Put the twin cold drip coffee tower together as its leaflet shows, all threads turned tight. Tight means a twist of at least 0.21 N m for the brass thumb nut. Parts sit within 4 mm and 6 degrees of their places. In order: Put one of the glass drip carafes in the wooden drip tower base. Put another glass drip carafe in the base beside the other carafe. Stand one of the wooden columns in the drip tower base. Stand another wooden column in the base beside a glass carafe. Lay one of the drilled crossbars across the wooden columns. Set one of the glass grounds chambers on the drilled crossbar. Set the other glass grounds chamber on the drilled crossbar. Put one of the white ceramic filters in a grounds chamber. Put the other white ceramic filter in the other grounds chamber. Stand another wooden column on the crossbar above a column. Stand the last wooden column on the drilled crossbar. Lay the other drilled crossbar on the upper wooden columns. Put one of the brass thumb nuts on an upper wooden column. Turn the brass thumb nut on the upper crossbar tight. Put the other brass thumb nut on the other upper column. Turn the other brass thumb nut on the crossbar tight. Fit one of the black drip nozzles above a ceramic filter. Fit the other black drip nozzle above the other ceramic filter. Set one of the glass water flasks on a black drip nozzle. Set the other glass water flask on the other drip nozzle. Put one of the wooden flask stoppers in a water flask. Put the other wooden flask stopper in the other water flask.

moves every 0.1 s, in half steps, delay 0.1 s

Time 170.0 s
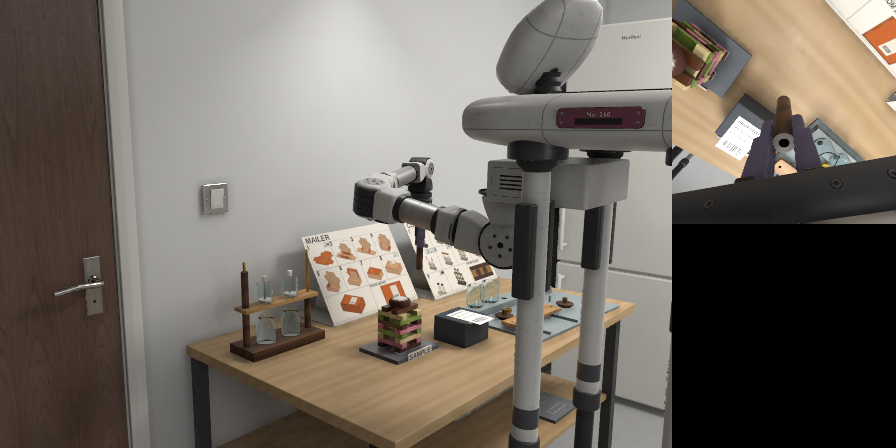C509 R562587703501600500488500599018e521540624

hold
hold
hold
hold
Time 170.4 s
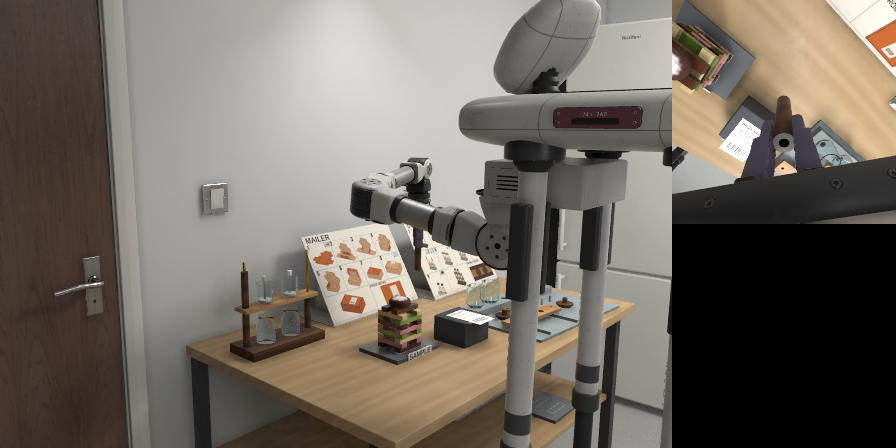C509 R561587702501600500489500599018e519540622

hold
R489494496
R475488492
R451476482
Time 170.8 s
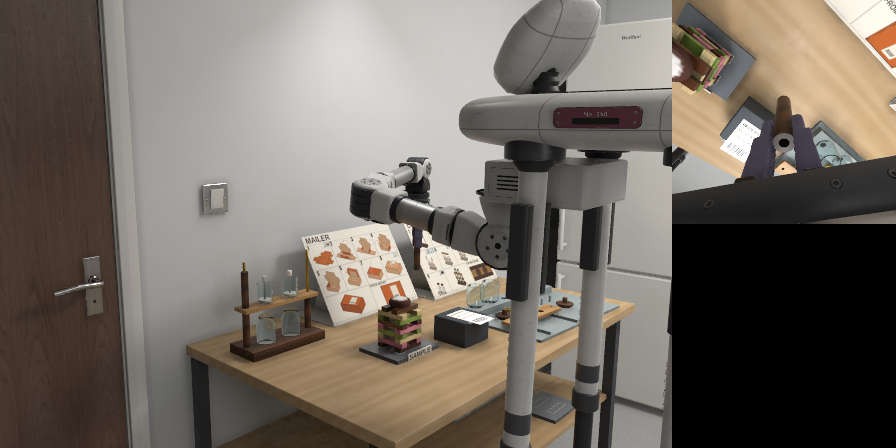C509 R560586702501600500488500599018e519540622

R431468472
R417462465
R412462462
R409462463
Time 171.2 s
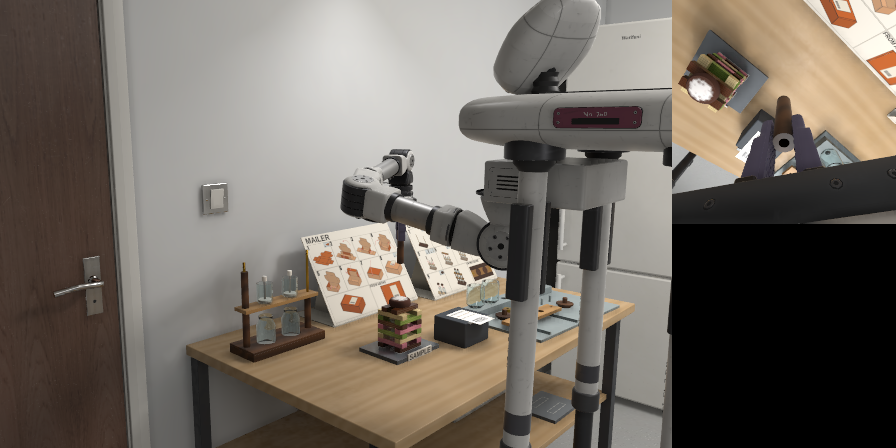C509 R545579696501600501488499599018e514537613

R409460463
R409460463
R408460465e486464449
R408458467e492460456
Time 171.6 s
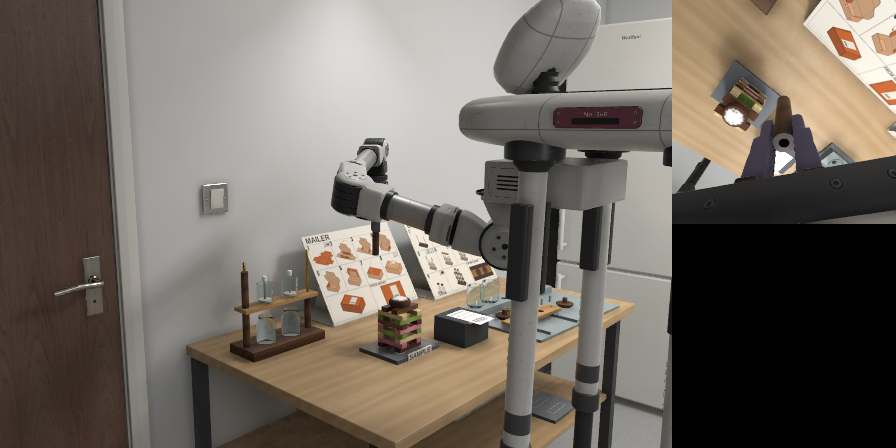C509 R526571687501600501489500599018e508534602

R407456469e493470463
R407460474
R405462479
R401468488
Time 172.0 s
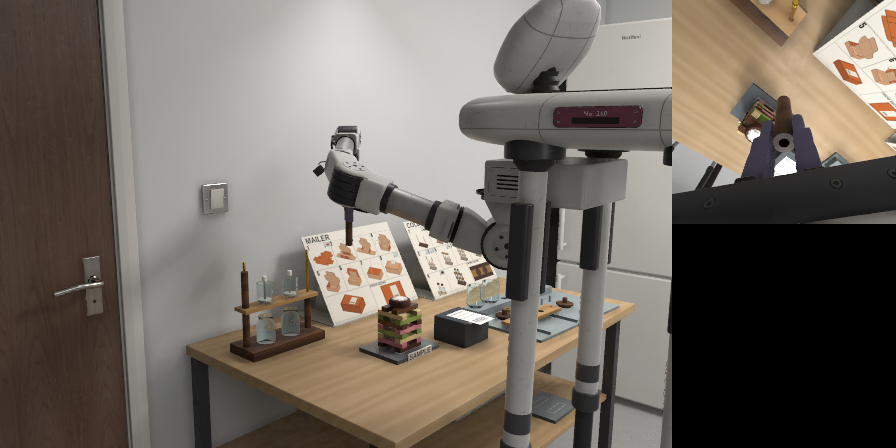C509 R506562681502600500489500599018e507528594

R400476497
R406492510
R416506520
R441516524
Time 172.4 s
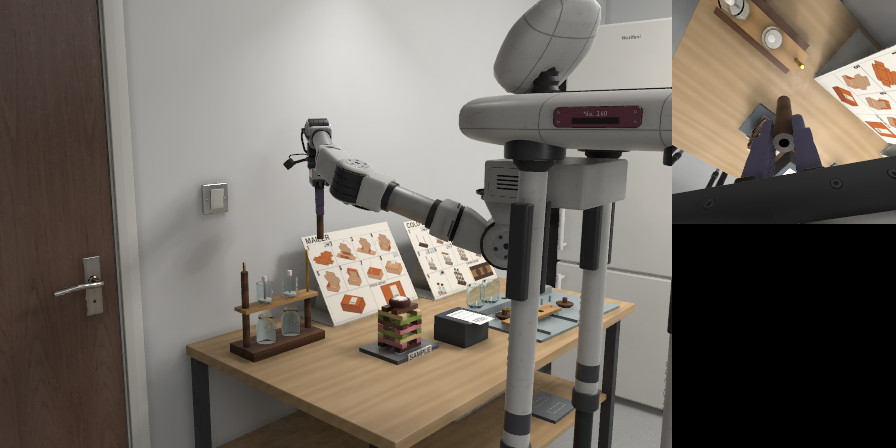C509 R486558681502600500489500599018e508527596

R468518521
R488512513
hold
hold
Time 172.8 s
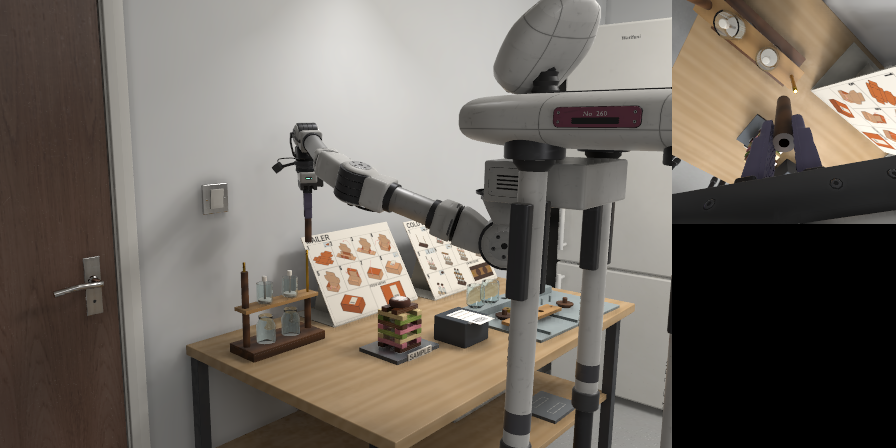C509 R480561684502600500489500599018e510528603

R500500500
R499502502
R497506512
R494512521
R492522525
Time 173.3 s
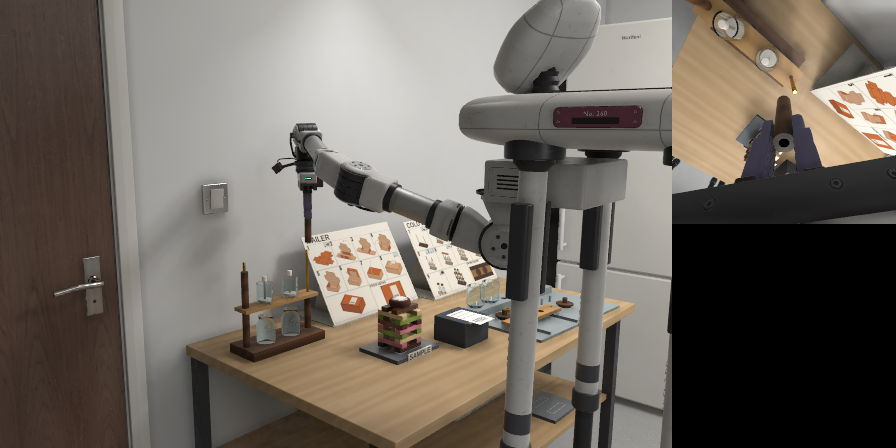C509 R479562685502600500489500599018e511529604

R494528521
R497526512
R499520504
R500518500501500498500
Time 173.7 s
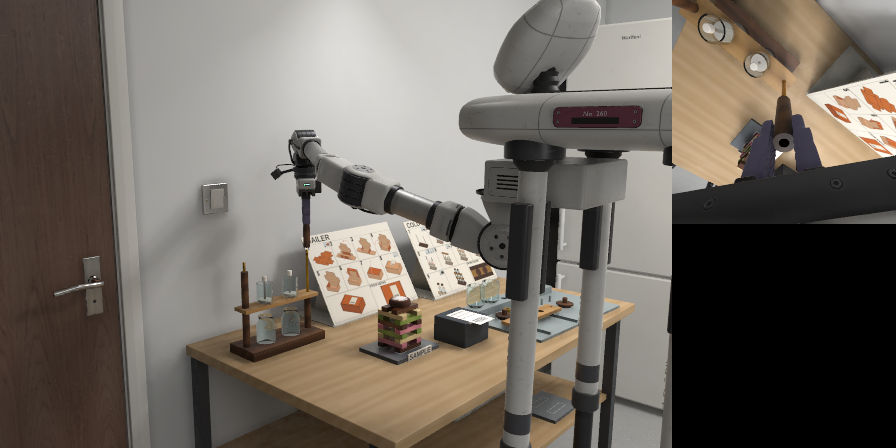C509 R478567689502600500489500599018e512531608

R501518498
R500518500
R500518500
R500516500
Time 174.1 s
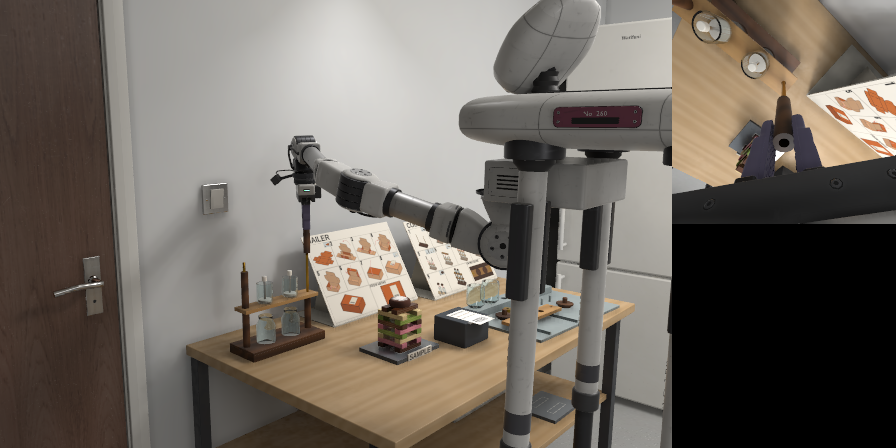C509 R478570689502600501489500599018e511533607

R500514500
R500508500
hold
hold
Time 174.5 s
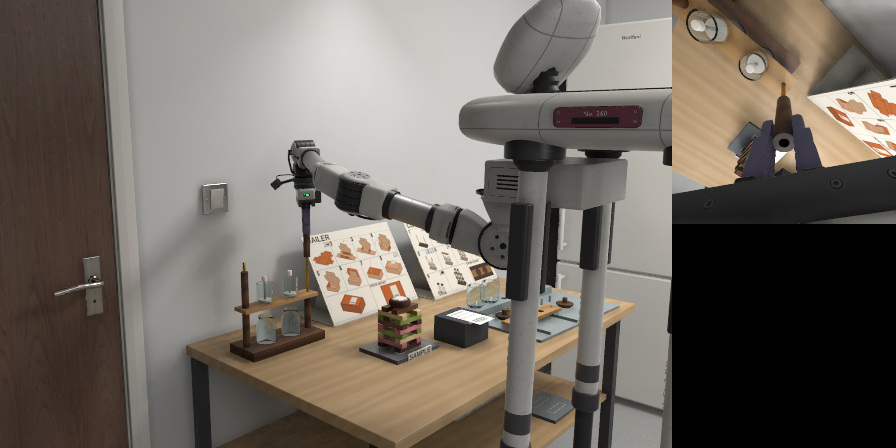C509 R478573689502600501489500599018e510534607

R500512500
R500526500
R500546500
R500564500
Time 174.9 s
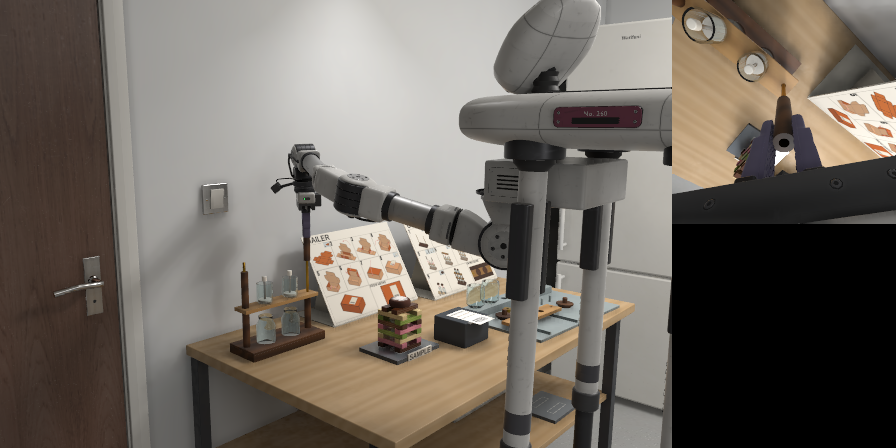C509 R478577689502600501489500599018e510536606

R500574500
R500574500
R500564500
R500552500
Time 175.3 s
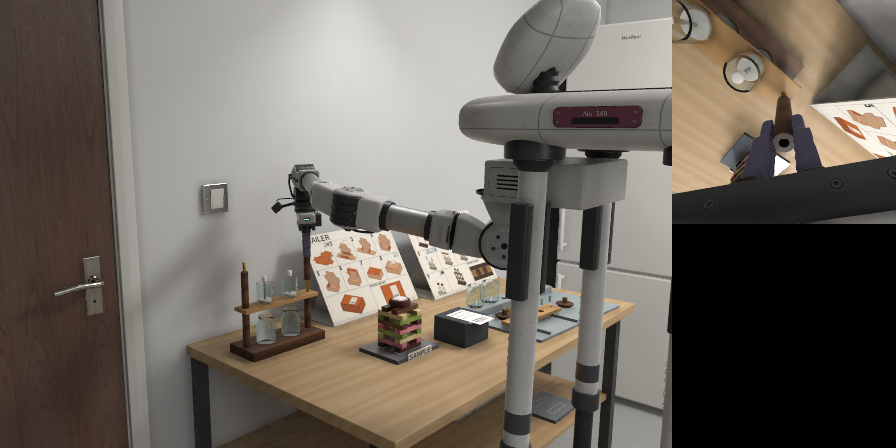C509 R478592689502600500489500599018e507543604

R500534500
R500520500
R500512500
R500510500
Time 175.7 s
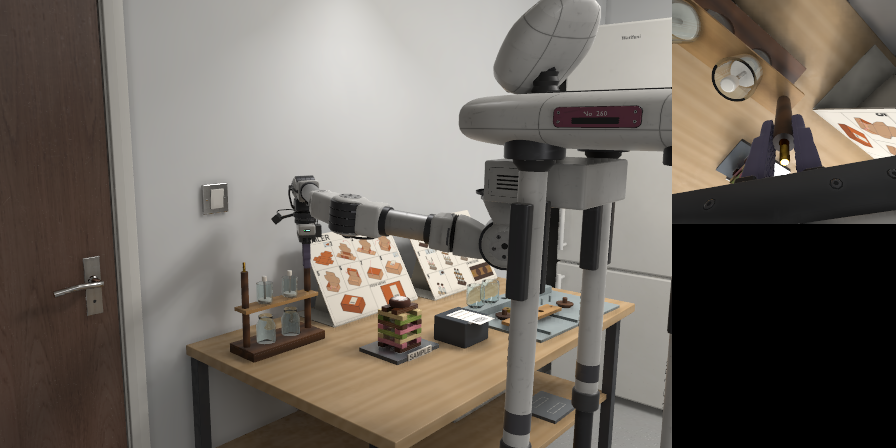C509 R478599689502600501488500599018e506547603

R500506500
hold
hold
R500502500500500500513
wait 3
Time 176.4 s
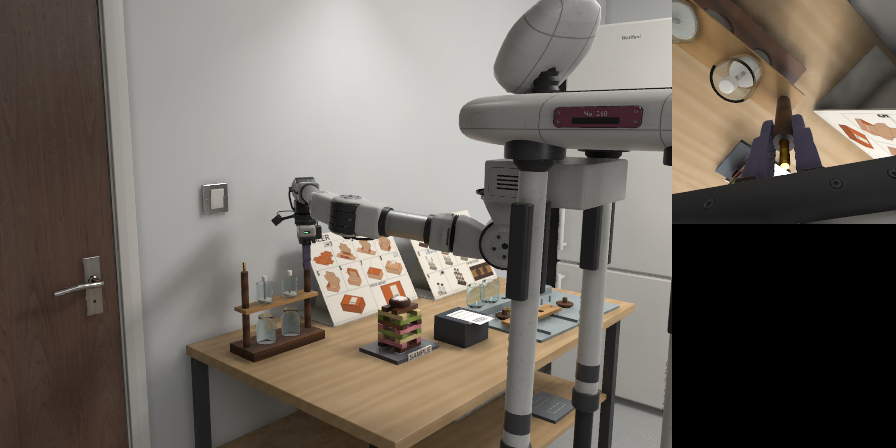C509 R478599689502600501488500599018e506547603

hold
hold
hold
hold
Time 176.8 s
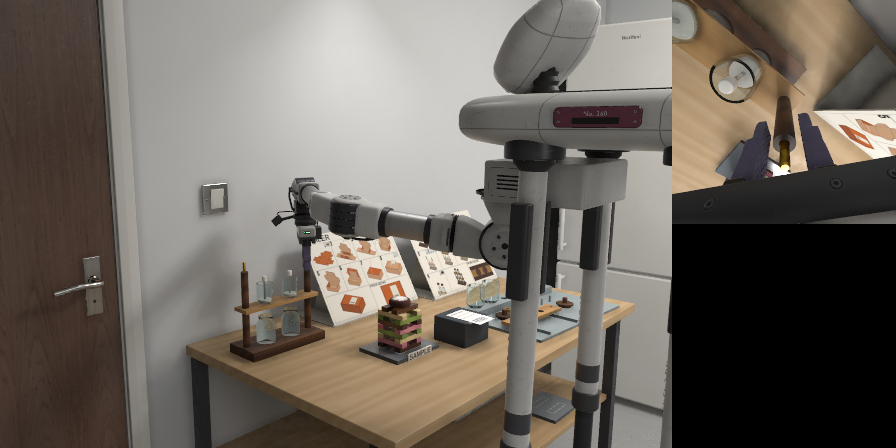C509 R478600689502600501488500599031e506547603

hold
hold
R500486500
R500470500
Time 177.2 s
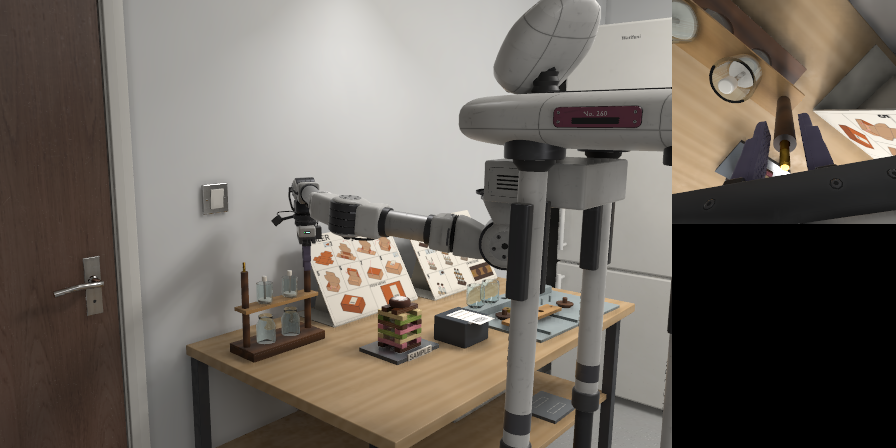C509 R478600689502600501488500599031e506547603

R500452500
R502440501
R508440501
R521450502500498500500
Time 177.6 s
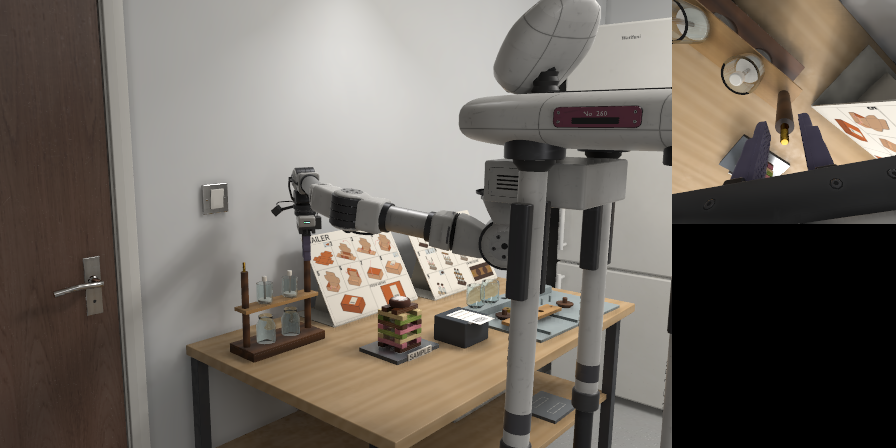C509 R478591689502600501489500599031e507543604

R547456502500496500500
R572460503500494500500
R595470506500492500500
R607486508498490499500
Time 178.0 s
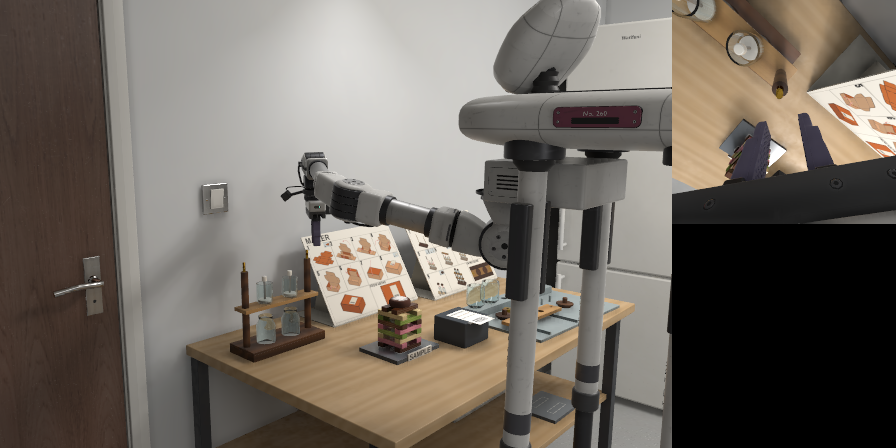C509 R487581690502600501486499599031e507538602

R608500509498490499500
R610508510501490498537
R610516510501490498500
R608522511500490500500
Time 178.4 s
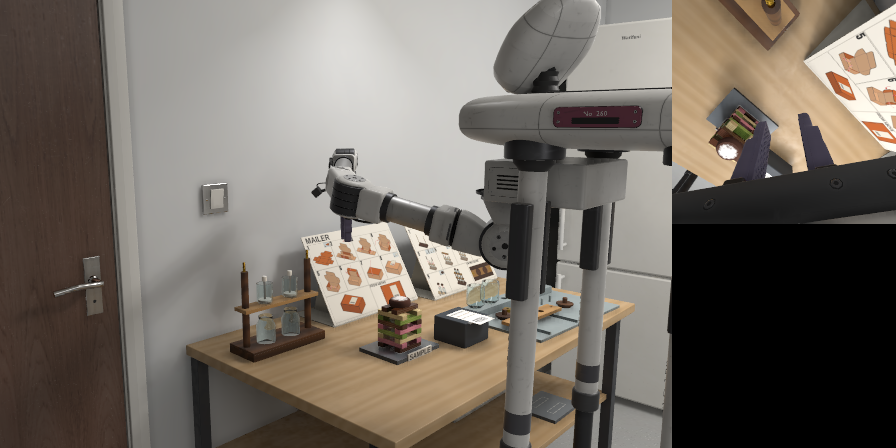C509 R510579692501600501479500598031e508536602

R607528513500490500500
R606530515501488498500
R605532516501488498500
R604534516500490500500
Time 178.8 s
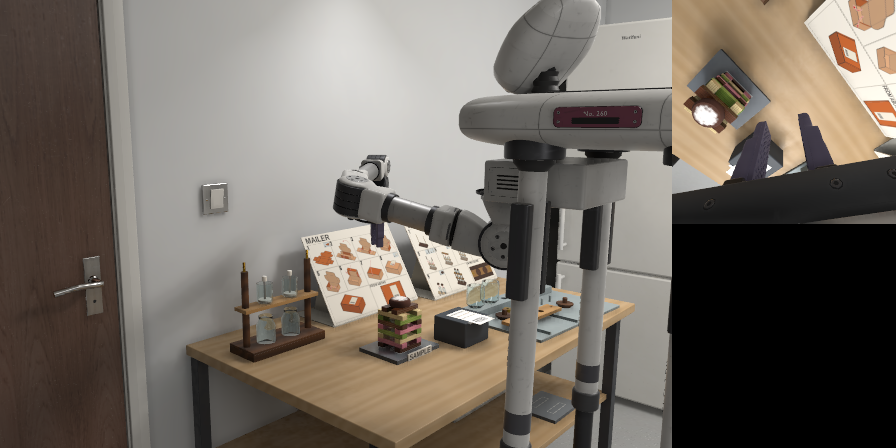C509 R533585695501600501471499596031e510537607

R604536516500490500500
R604536514501490498500
R604536514501490498500
R604534514500490500500
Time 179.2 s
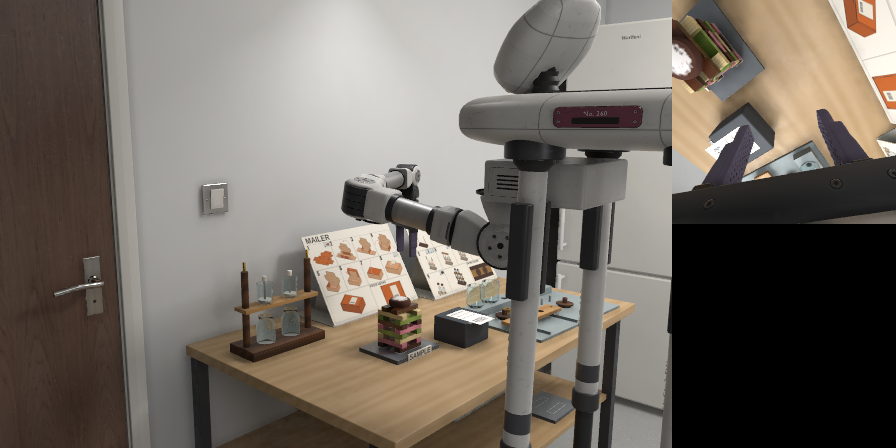C509 R555592699501600501464499593068e515539616

R606532515500490500500
R604532514500488500500
R604532514500488500500
R604532514501490498500
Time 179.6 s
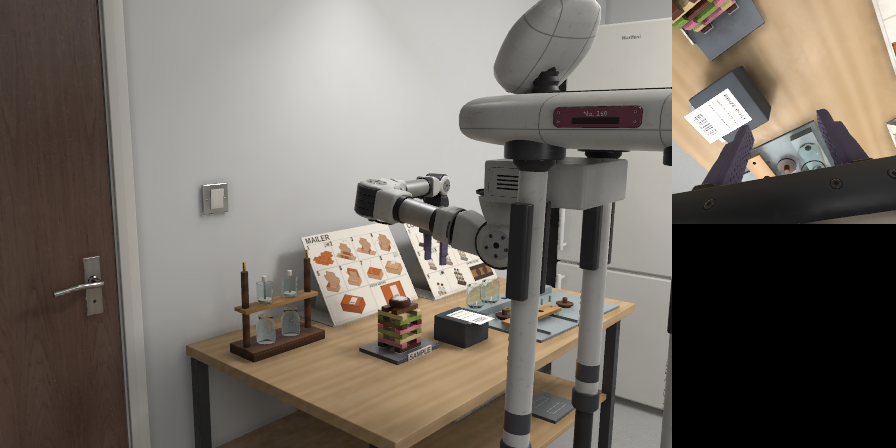C509 R577599702501600501456499590068e524541627

R604534514501490498500
R602538513500490500500
R601542512500490500500
R601544511502490501500
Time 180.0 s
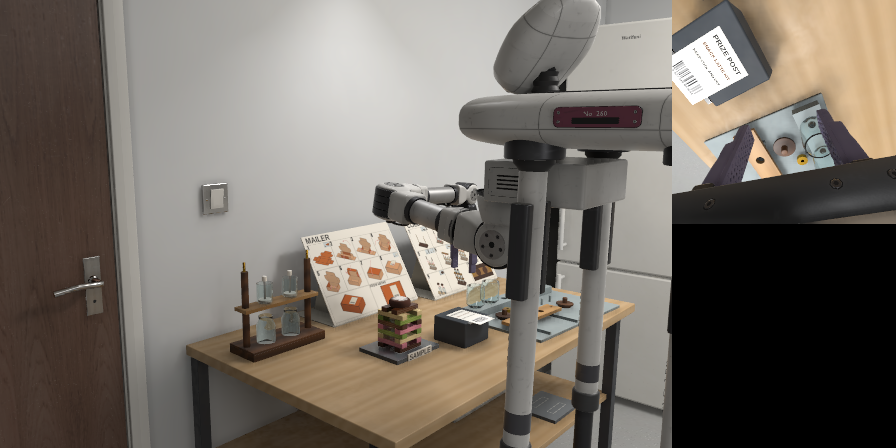C509 R599607705501600501449500586068e536544639

R599548512502490501500
R599550512501488498500
R597552511501488498500
R595554510500490500500
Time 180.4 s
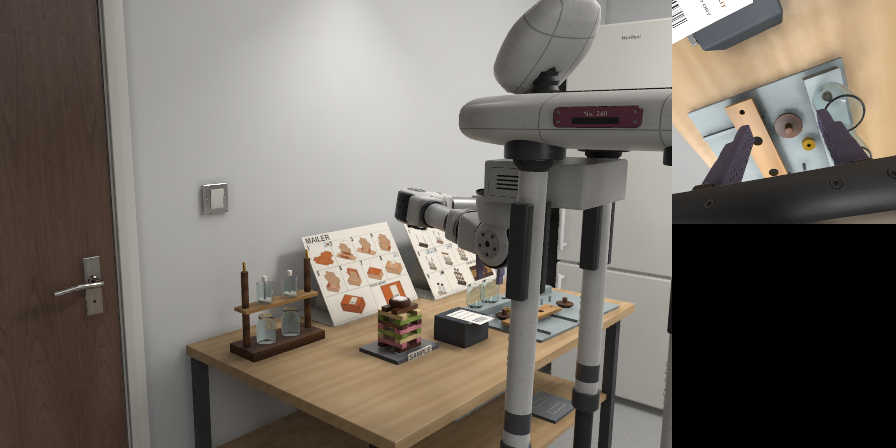C509 R620617708500600501443499582068e552549648

R592556511500490500500
R592560511502490501500
R586560511503490499500
R576556509501492498500
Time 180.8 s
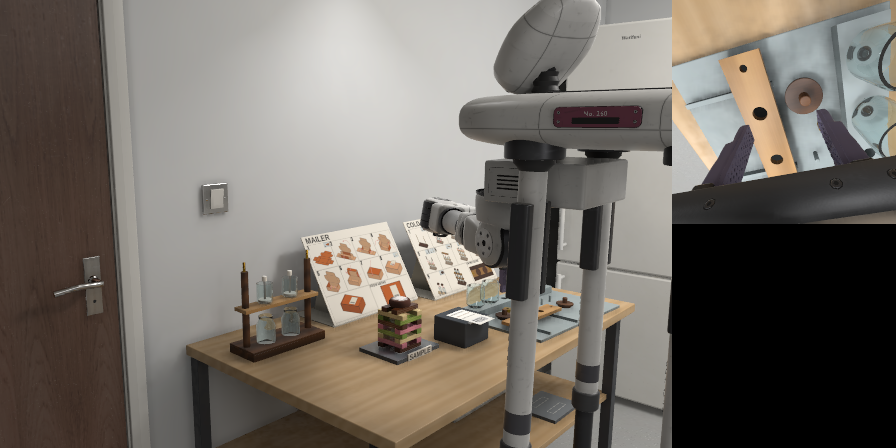C509 R640629710500600501436499577068e570557654

R555544507
R533530503502498501500
R514514503
hold
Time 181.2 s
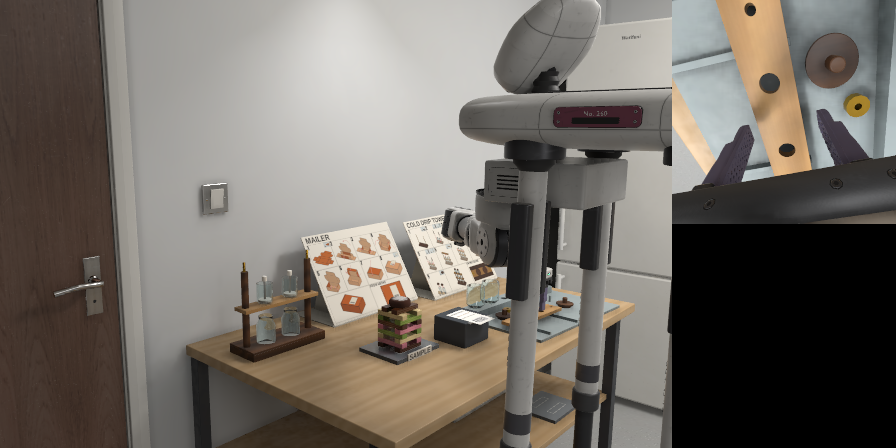C509 R652639712500600501433499574068e583563655

R500500500
hold
hold
R501506498498502499500
R504514495496502499500
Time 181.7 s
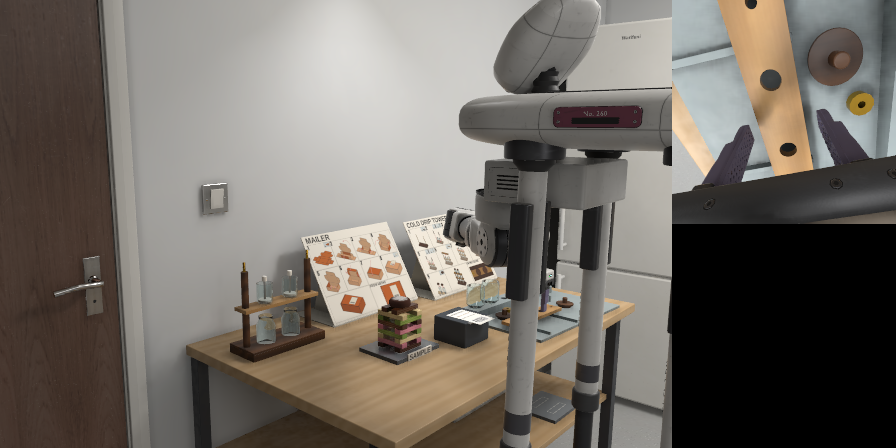C509 R653639712500600501433499574068e584563655

R504524495496502500500
R503528497
R501524498
R500516500
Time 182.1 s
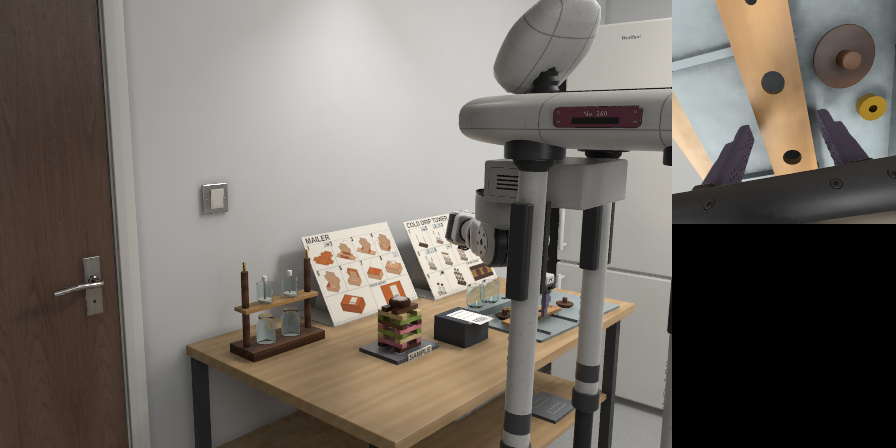C509 R654644711500600499434501575068e585565655

R499508502
hold
R500500500
R500500500500500500460
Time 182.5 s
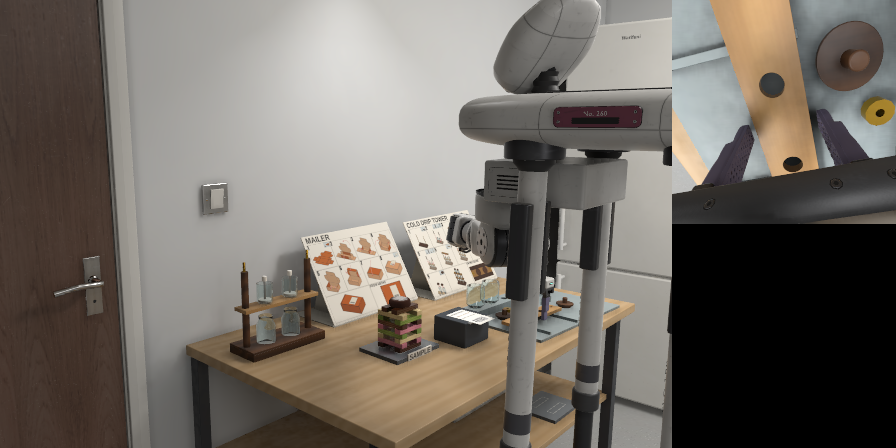C509 R654646711500600499434501575068e586567655

R500500500500500500460
R500500500500500500460
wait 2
R500500500500500500460
R500500500500500500490
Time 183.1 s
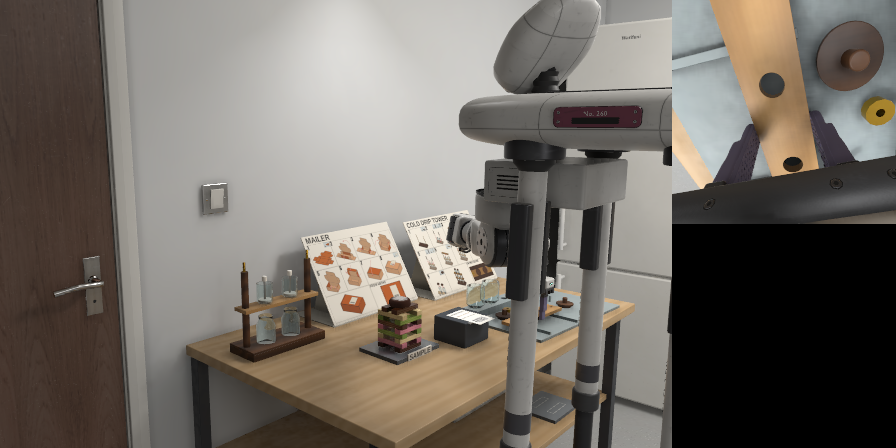C509 R654646711500600499434501575053e586567655

R500500500500500500490
R500500500500500500490
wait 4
R500486500
R498472499
R496464499
R491462496
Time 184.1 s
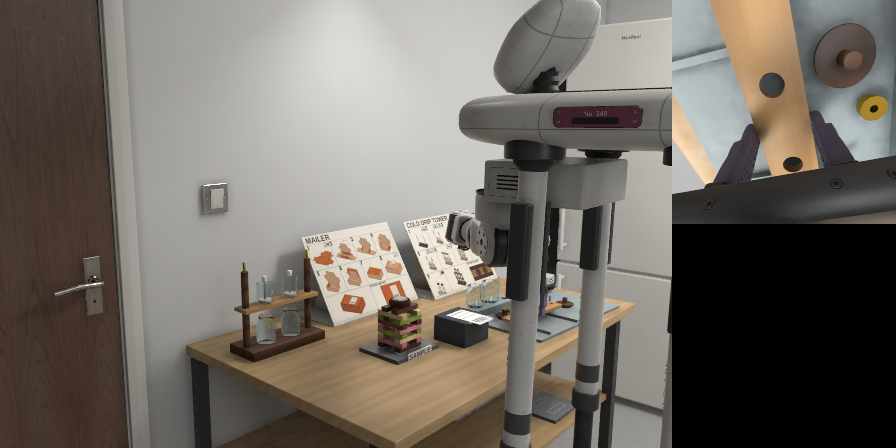C509 R653642711500600499434501575053e585565655

R471452491
R448442484
R427436477e411468490
R414440472
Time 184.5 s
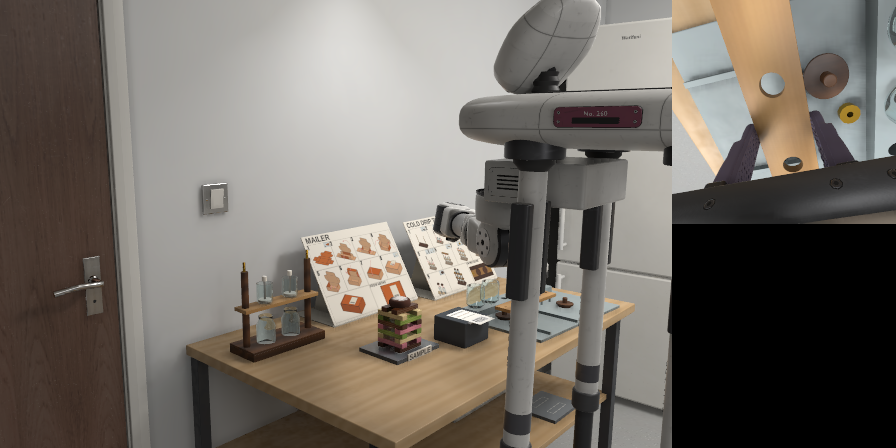C509 R646631708500600500434500575053e577559655

R405446468
R401450467
R399456466
R397458467498498499500
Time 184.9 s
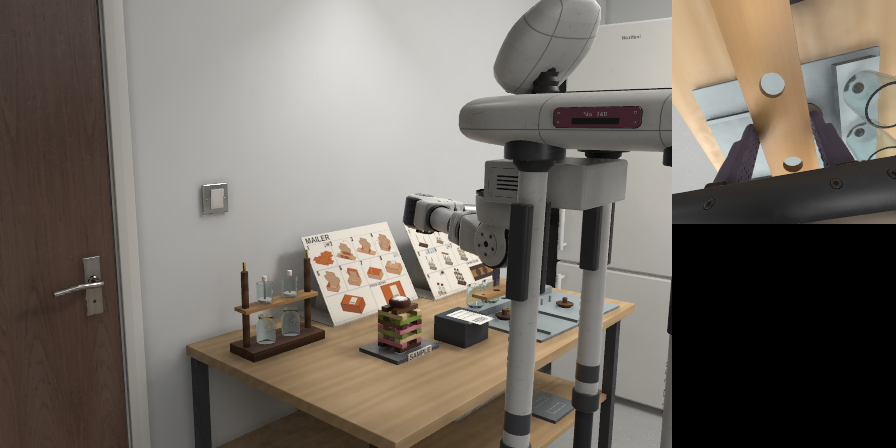C509 R626620702500600500434500575053e556552650

R397462467
R397464467
R397466467
R395466466
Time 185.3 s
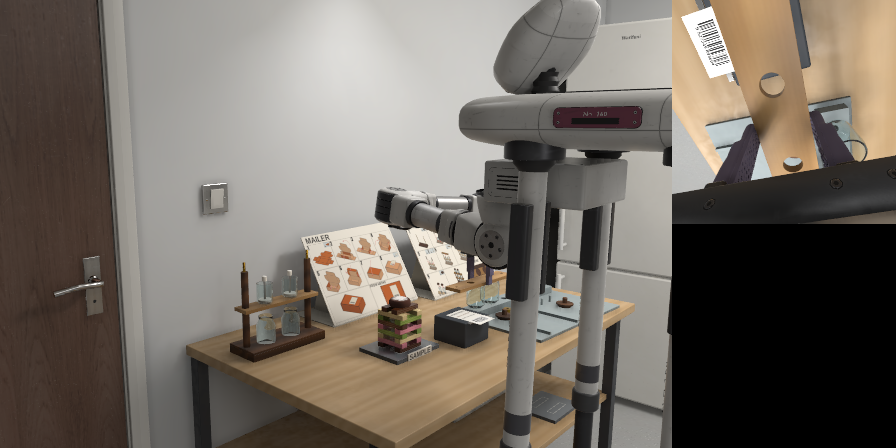C509 R604612695501600500434501575053e536547639

R395468466
R395468466500498500500
R395470466
R396470465
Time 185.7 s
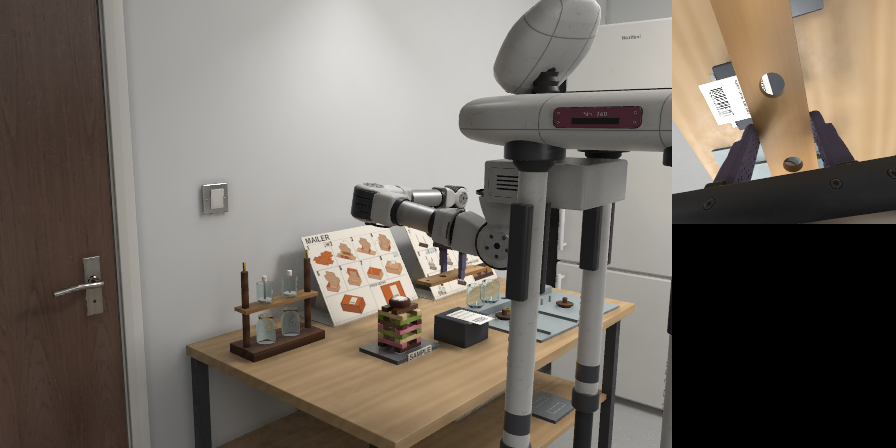C509 R582605687501600500433500574053e520543624

R398470465e449492423
R398470463e455492424
R398468463499498502500e459492421
R396468463
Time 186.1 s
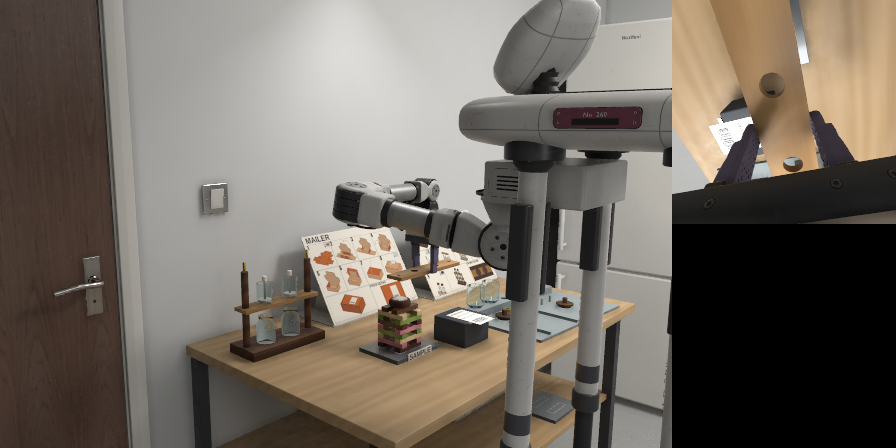C509 R560599679501600500433500574053e509540607

R396468463
R396466463
R398464463
R398466463
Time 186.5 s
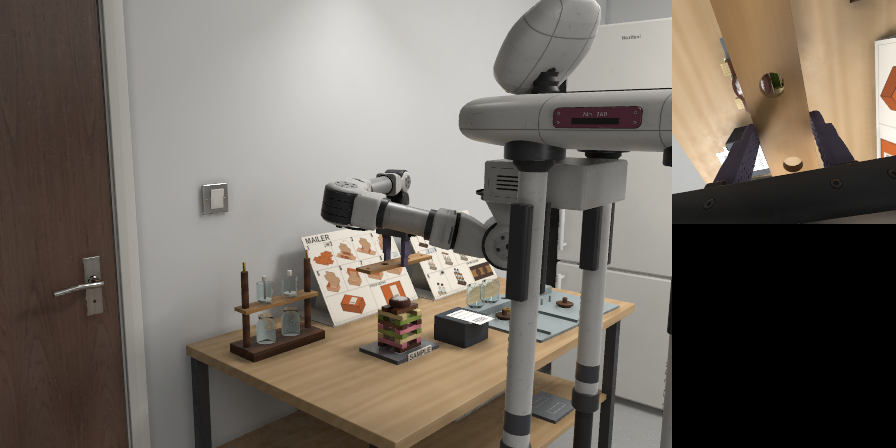C509 R538592671500600500433500574053e503538590

R398468465500498500500
R397468467
R394468468
R393470470
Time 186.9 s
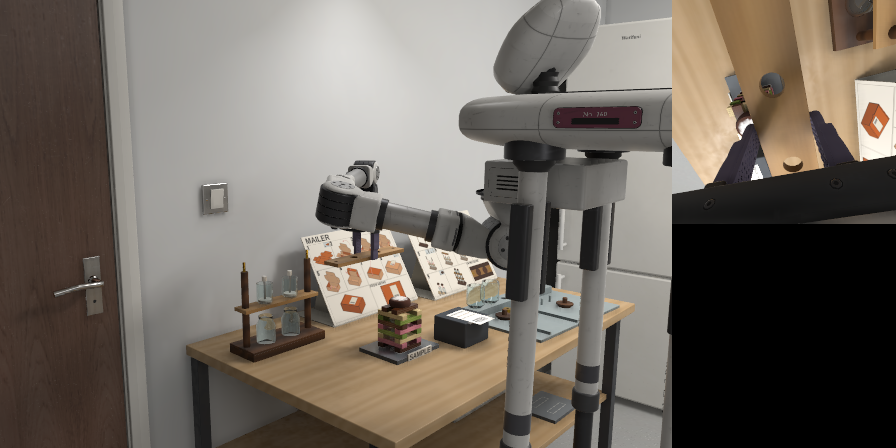C509 R517585663501600500432500573053e500537576

R392474474
R392474478499498502500
R392476480
R389480486
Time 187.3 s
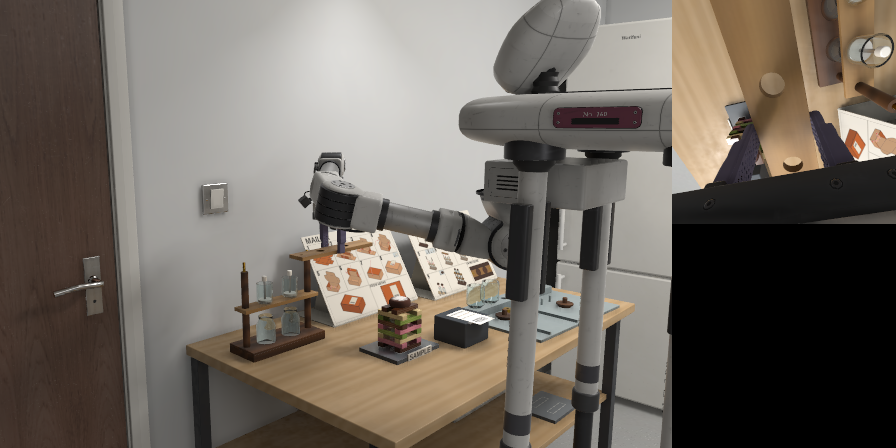C509 R494579657501600500431501573053e500536568

R392488495
R402496504
R428502512
R457506515
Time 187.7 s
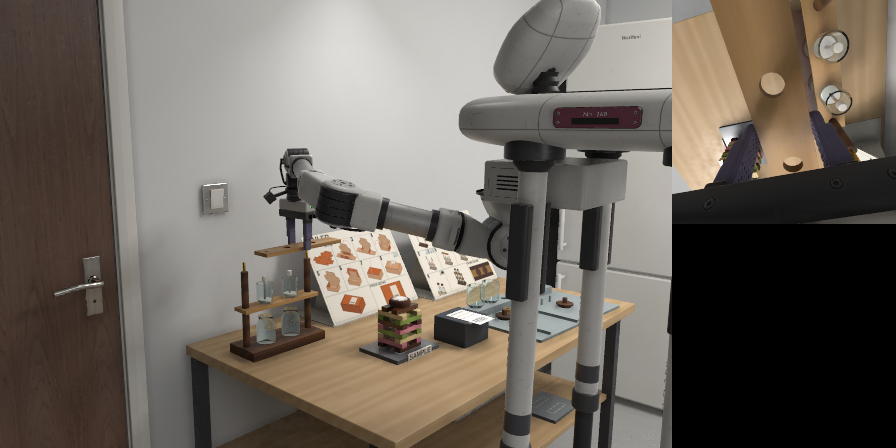C509 R472577656501600500431501573053e500535571

R482504512
R496502505
hold
hold
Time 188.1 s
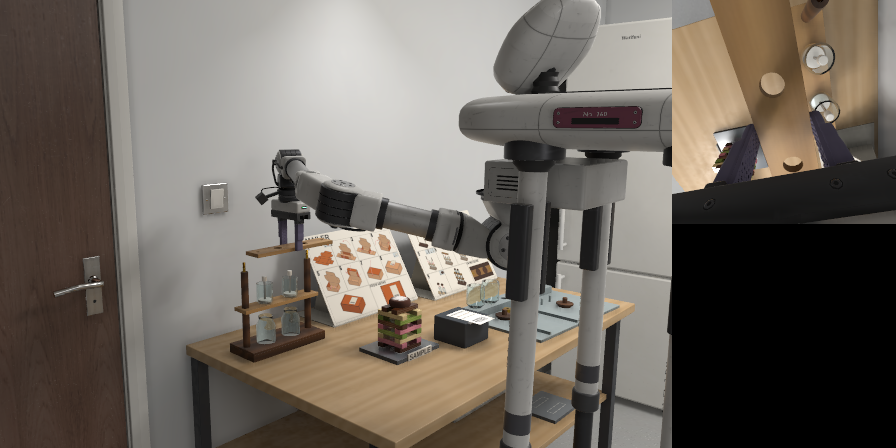C509 R469578658500600500431500573053e500536574

R491500512
R480502522
R467506539500498500500
R459508548
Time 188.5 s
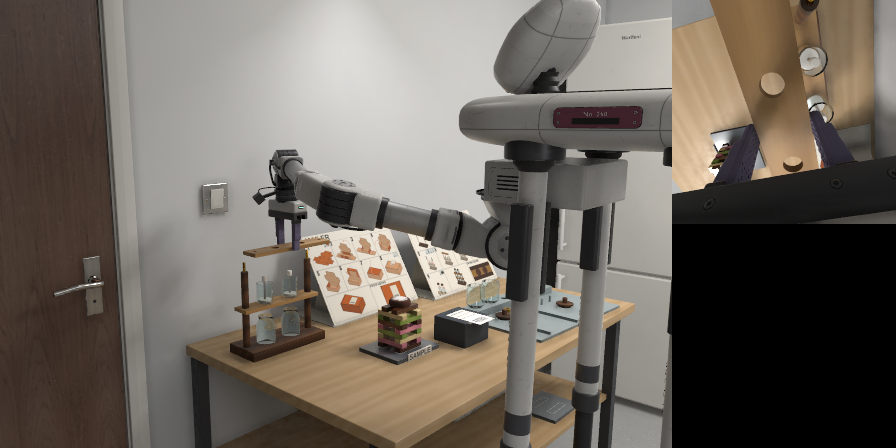C509 R466578661501600500431501573053e500536577

R462516547
R468524537
R480524522
R492522510
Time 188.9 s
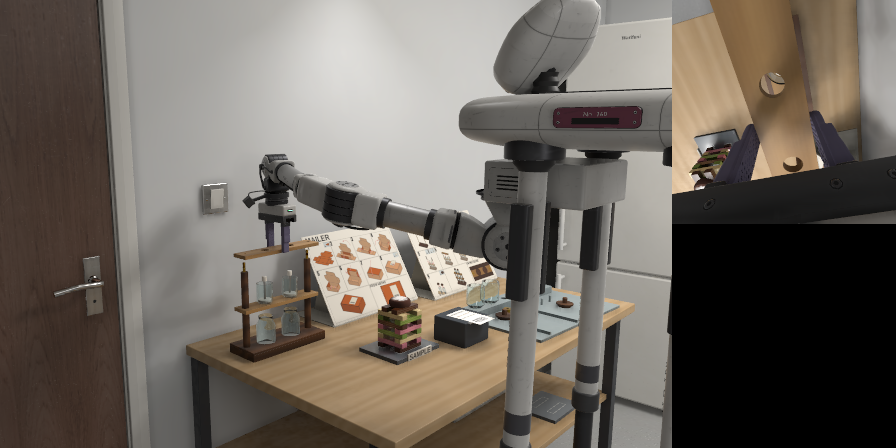C509 R458582669501600500431501572053e503538591

R499520502
R500518500
R500518500501500498500
R500518500
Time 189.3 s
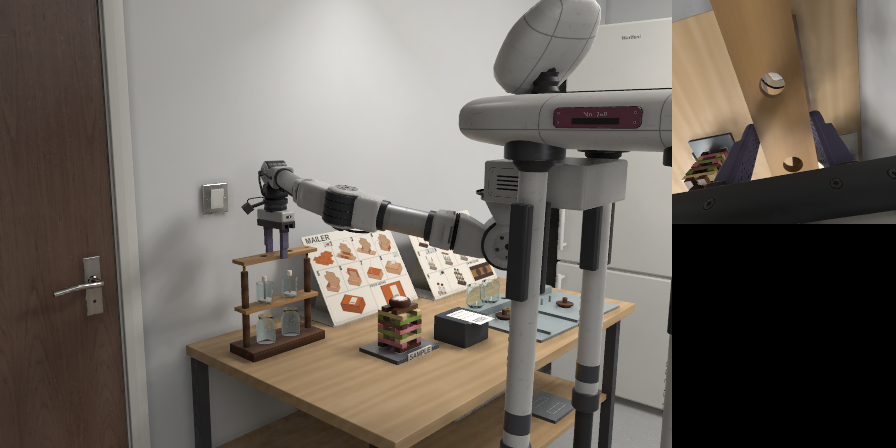C509 R458587670501600500431501572053e503541593

R500518500
R502518501
R502516501
R500514500
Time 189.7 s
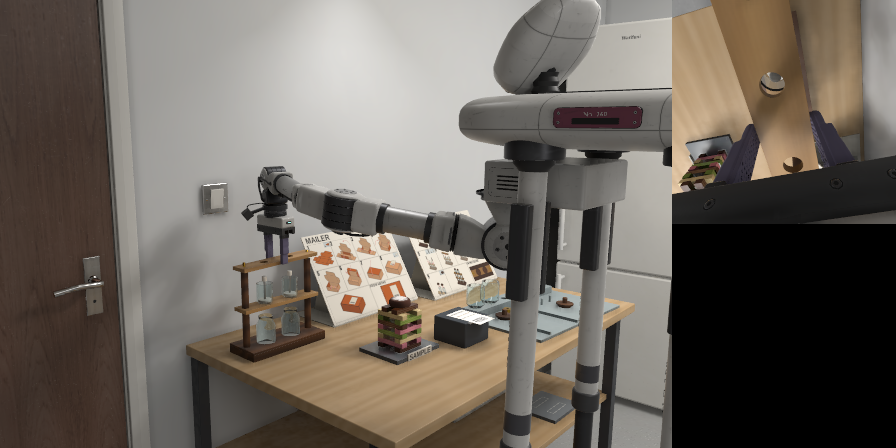C509 R458591670502600500431501572053e503543592

hold
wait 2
R500502500500500500512
hold
hold
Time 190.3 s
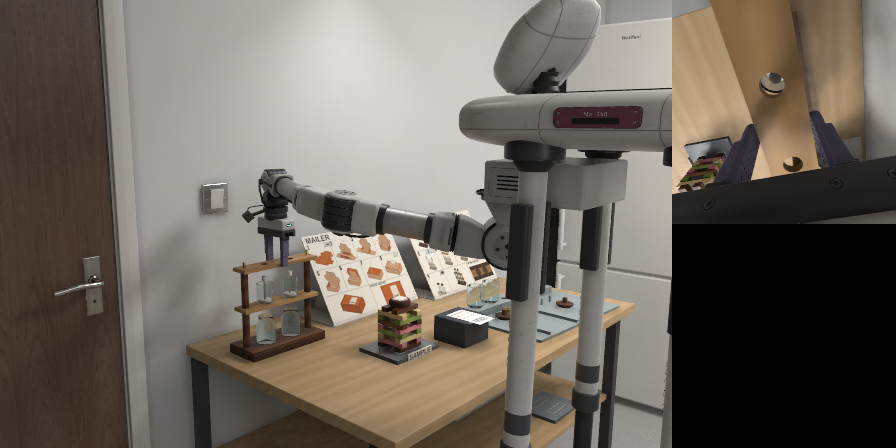C509 R458592670501600500431501572053e502543592

hold
hold
hold
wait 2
R500486500
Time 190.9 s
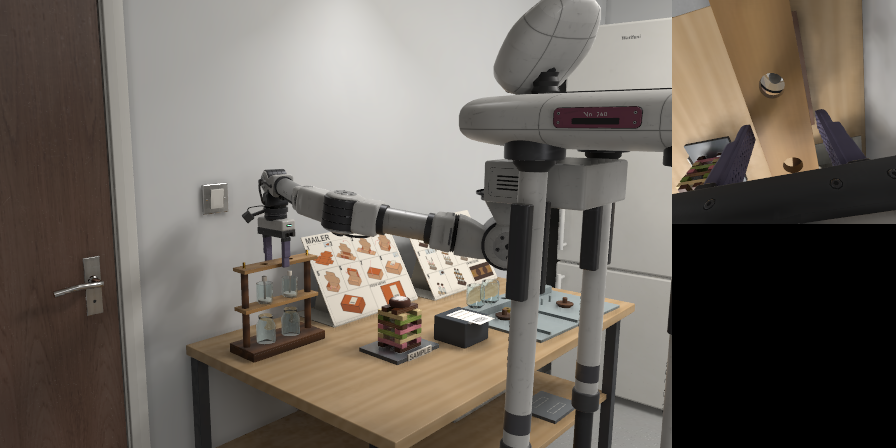C509 R458592670501600500431501572065e502543592

R500472500
R504466500
R510472502500498500500
R531472508500492500500
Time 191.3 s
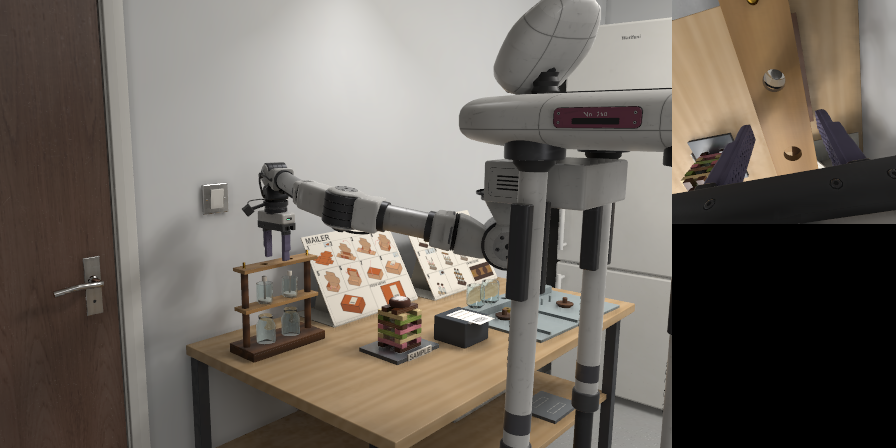C509 R459587670501600500431501572065e503541592

R554470515500484500500
R577468522500480500500
R594468525500476500500
R605472529501474498500
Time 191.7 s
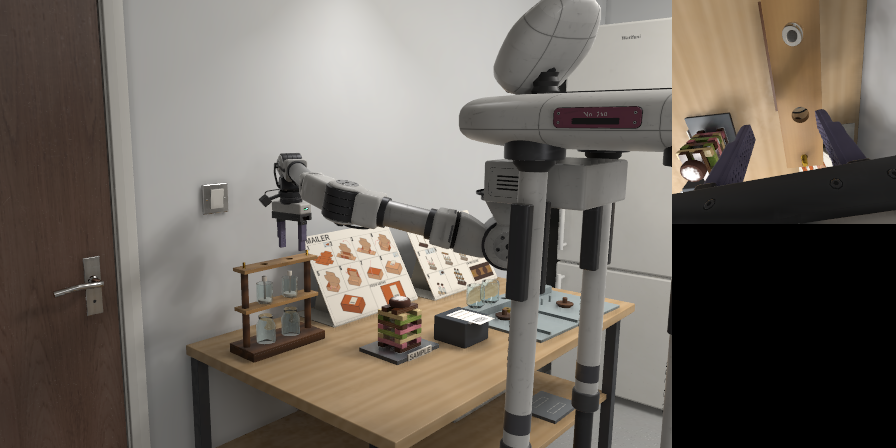C509 R471580674501600500423500563065e503538591

R607478530501474498500
R608488531501474498500
R607496530500474500476
R606506532498474499500
